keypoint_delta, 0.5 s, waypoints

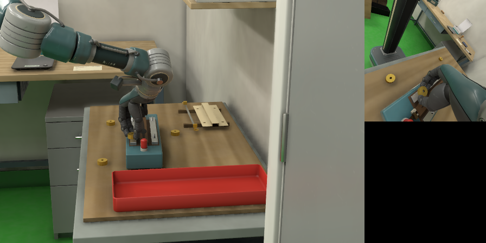R -129 542 1493, 1 100 1, -56 -1 83, 18, tips 15 29 124, 23 62 125, 6 62 125, -10 43 56, -22 42 51. Base. Camera 623, 0 32 95, 100 0 0

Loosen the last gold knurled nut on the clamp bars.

R499500502519501528477501470t500498500i500502500m500501500r500499500l500500500 B500500500
